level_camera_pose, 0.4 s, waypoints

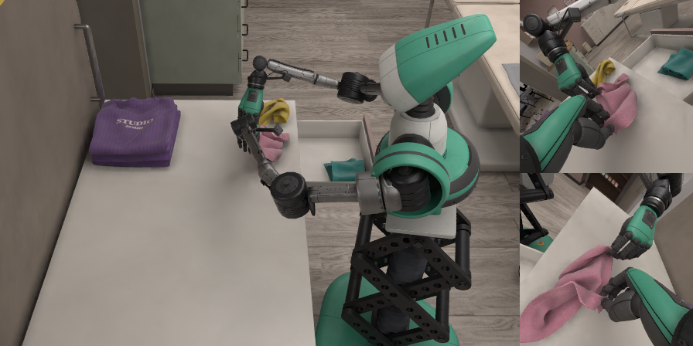R -6 1248 1635, 1 100 5, -28 5 -96, 0, tips 15 47 121, 23 58 126, 4 56 125, -13 49 122, -28 52 110. L -13 1240 1493, 0 100 4, -11 4 -99, 0, tips 20 -45 122, 22 -61 126, 4 -51 123, -12 -50 122, -28 -52 109. Base. Camera 2139, 1 67 74, 100 -1 0
R498812659501600505472505404000t500500500i500500500m500500500r500500500l500500500 L497810623500600504489504401000t500500500i500500500m500500500r500500500l500500500 B500500500

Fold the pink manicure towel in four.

R499798652501600505472505404000t505529482i496476488m501488494 L497796616500600504489504401000t501469481i497527488m501506497
